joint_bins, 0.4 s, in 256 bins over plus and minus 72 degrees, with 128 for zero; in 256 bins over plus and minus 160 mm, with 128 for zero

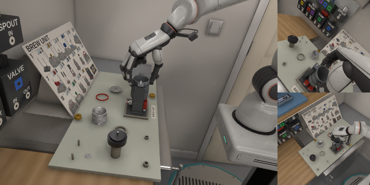R joints 3 -8 125 19 36 -54, 550 49 1006, 0 0 -100, 93 36 0, 58, tips 21 26 176, 34 105 178, 9 106 178, -14 60 80, -31 59 72. Torso joints 478. Base. Camera 497 716 1342, 7 -86 -51, -98 -15 12

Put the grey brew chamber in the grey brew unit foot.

128 129 129 129 127 127 82 128 128 128 128 128 128 128 128 128 128 128 128 128 128 128 128 128 128 128
